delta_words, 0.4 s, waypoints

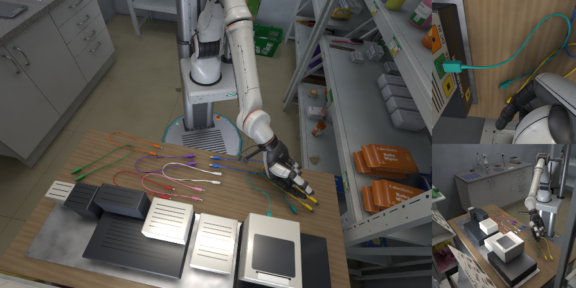R 327 649 268, 74 8 -66, 7 98 20, 11, tips 21 43 177, 28 88 178, 3 62 106, -14 57 94, -30 56 84. Base. Camera 810, 5 82 57, 100 -5 0

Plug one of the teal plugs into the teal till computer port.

R left 12 down 3 near 1 tipaway 1 ccw 1 tipleft 7 open 4t501498500i503504501m498500500r500500500l500500500 B500500500
